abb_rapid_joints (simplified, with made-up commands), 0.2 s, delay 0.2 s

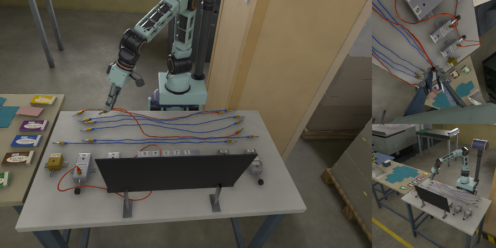R joints -21 9 -57 103 -10 55 -98, 410 -315 1168, 9 -39 -92, 92 -32 23, 11. Torso joints 373. Base. Camera 1202 -153 1809, -72 14 -68, 11 99 9
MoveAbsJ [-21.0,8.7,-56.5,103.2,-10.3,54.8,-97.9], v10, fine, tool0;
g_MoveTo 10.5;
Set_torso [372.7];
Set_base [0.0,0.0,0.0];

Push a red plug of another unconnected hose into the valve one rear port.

MoveAbsJ [-22.4,8.6,-52.2,100.1,1.1,61.0,-88.3], v300, fine, tool0;
g_MoveTo 0.0;
Set_base [0.0,0.1,0.0];
